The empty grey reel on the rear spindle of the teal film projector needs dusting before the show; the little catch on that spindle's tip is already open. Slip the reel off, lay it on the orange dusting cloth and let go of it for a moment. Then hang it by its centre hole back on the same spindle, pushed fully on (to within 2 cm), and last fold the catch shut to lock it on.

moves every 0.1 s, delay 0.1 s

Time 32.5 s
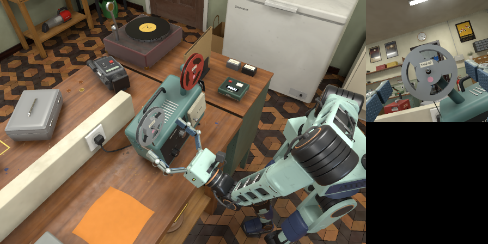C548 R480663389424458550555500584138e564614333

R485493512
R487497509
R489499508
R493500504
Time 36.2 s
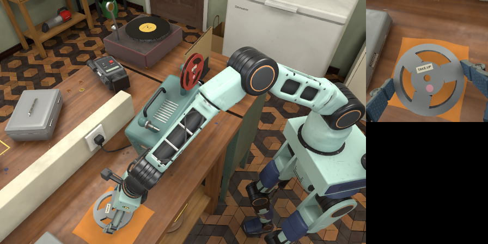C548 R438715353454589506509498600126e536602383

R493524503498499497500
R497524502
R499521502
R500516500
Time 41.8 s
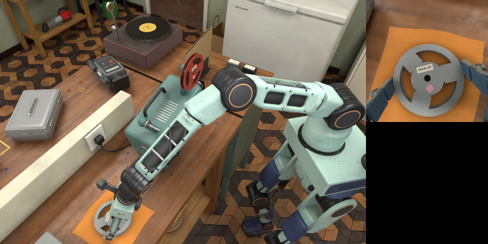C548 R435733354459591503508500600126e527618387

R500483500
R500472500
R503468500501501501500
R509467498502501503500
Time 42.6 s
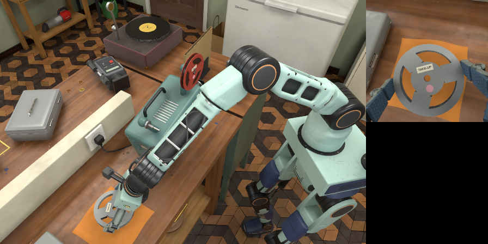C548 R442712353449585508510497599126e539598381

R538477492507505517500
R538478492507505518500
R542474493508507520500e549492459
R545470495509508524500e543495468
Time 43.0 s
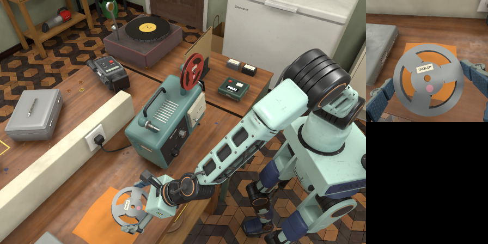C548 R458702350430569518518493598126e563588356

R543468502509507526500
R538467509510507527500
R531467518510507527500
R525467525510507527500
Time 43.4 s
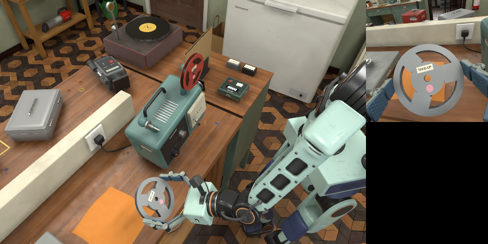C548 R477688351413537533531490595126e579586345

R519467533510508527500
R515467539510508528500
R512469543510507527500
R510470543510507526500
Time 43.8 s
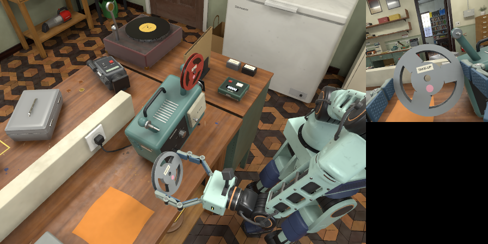C548 R486673365410496544544493590126e584595334

R505474538508506522500
R500480533506504517500
R494487526504503511500
R488493520503502506500
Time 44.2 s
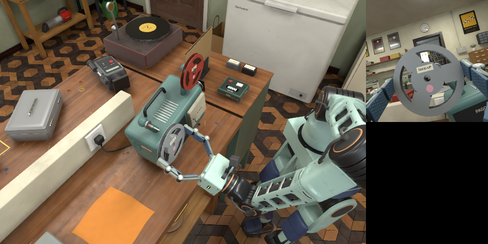C548 R488662381420463548552499586126e578609327

R485497514
R487499511
R492500506500500500500
hold
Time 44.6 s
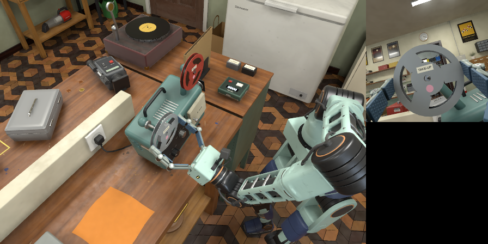C548 R483660388423458548553500585126e572614328

hold
hold
R499500501
R497500502
R496500503
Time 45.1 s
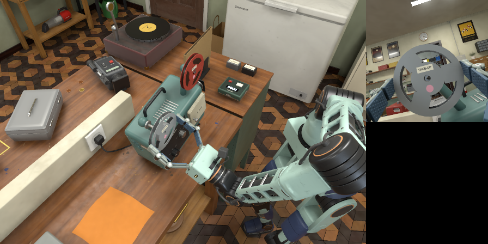C548 R482660389423458548553500585126e571614328

R496500503
R495500503
R495500503
R496500503
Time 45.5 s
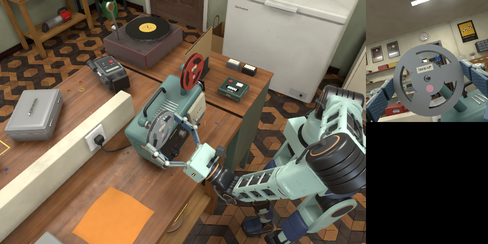C548 R480660390423458548553500585126e570615328

R496500503
R495500503
R495500503
R495500503
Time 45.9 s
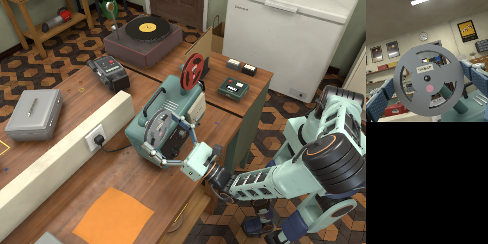C548 R478660391423458548553500585126e568615329

R496500503
R496500504
R495500504
R495500503
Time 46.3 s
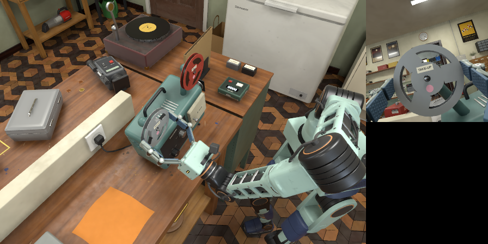C548 R476660393423458548553500585126e567616330

R495501503
R496501503
R496501503
R495500503
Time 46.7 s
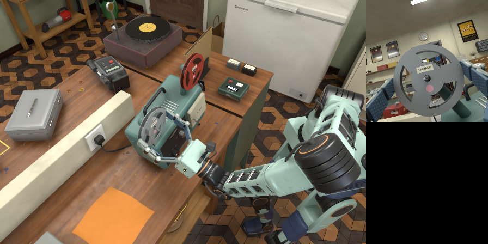C548 R474660394423457548553500585126e565617330

R495500504
R496500504
R500500500
hold
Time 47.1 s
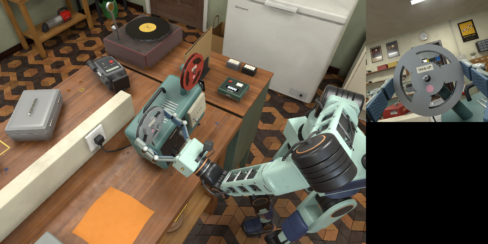C548 R472660395423458548553500585126e564617331

hold
hold
hold
hold
R500500500500500500512
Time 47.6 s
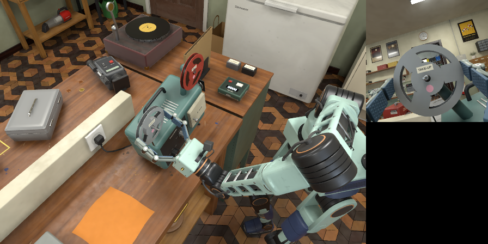C548 R472660395423458548553500585126e564617331

hold
hold
hold
hold
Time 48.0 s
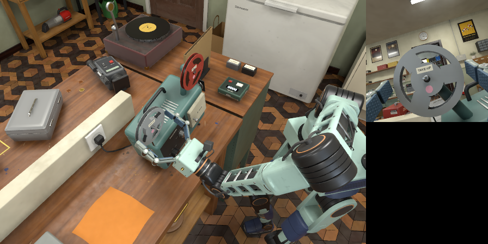C548 R472660395423458548553500585138e564617331

R504500498
R509500495
R513500491
R515501489500500500460
R514504491500500500460
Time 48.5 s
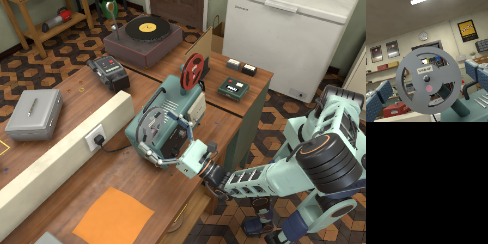C548 R475660393423458548553500585138e567616330

R511506494500500500460
R507508495500500500460
R505509497500501501460
R502509499500500501460
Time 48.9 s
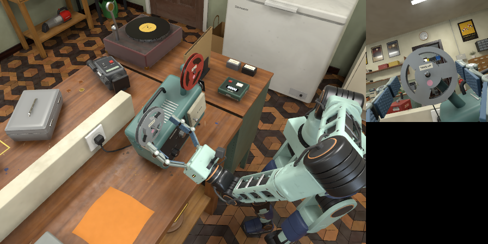C548 R480663390423458548553500585105e570617328

R500508500500500500460
R499507501500500500460
R499506501500500500460
R498505501500500500460
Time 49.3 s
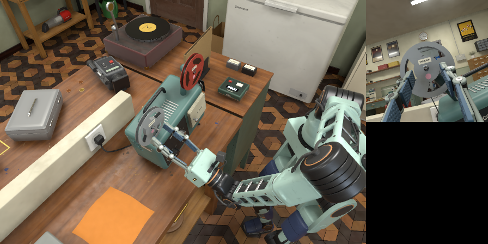C548 R481666390423457548553500585047e569620327

R498504501500500500467
R498502501
R498500501
R498497501
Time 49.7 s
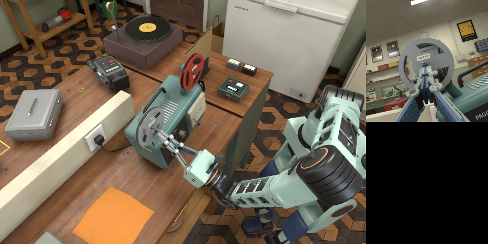C548 R480668390424457548553500585000e567622327

R499495501
R500493501
R500491500
R500489500
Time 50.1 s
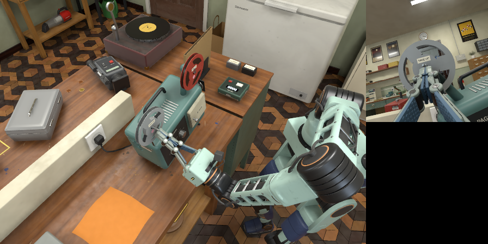C548 R480666390423457548553500585000e568621327

R500487500
R500487500
R500488500
R500490500
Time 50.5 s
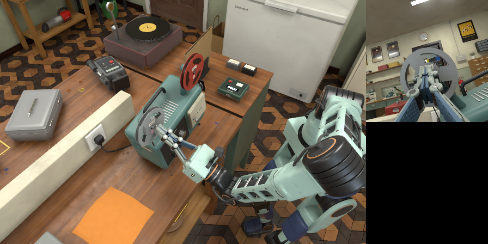C548 R480661390423457548553500585000e569616328

R499491501
R498494501
R498497501
hold
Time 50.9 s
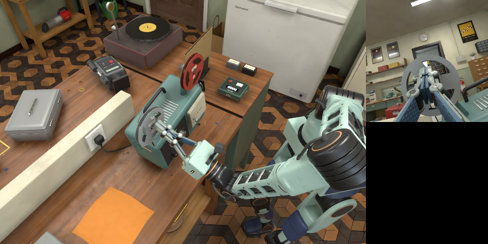C548 R479657391423458548553500585000e570612329

hold
hold
R507500496
R516500490500500500540
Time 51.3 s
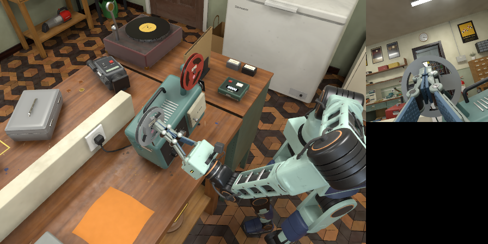C548 R479657391423457548553500585000e570612329

R526499482500500500540
R533500477500500500540
R536500476500500500540
R535500478500501500540
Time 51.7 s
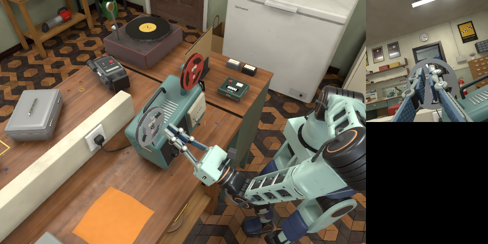C548 R489657384423458548553500585017e578609327

R527500483500501500540
R518500488500500501540
R508500494500500501540
R502500498500501500540
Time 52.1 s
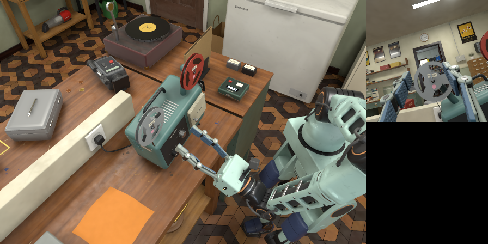C548 R501657376423458548553500585073e587606326

R500500499500500500540
R500500500500500500536
hold
hold
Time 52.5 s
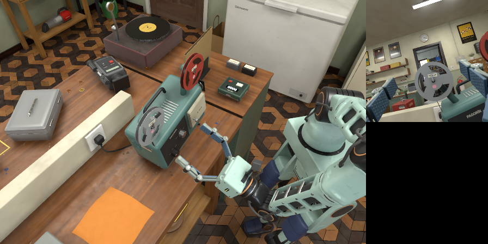C548 R502657376423458548553500585130e588606326

hold
hold
hold
hold
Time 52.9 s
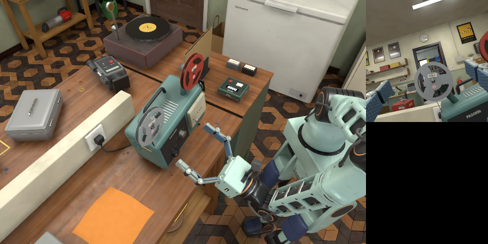C548 R502657376423458548554500584138e588606326

hold
hold
hold
hold
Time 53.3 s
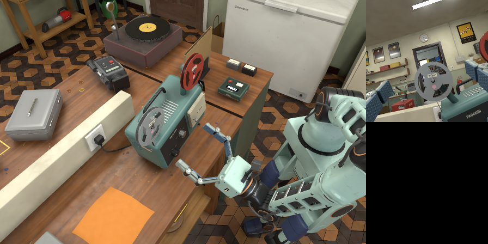C548 R502657376423458548554500584138e588606326

done
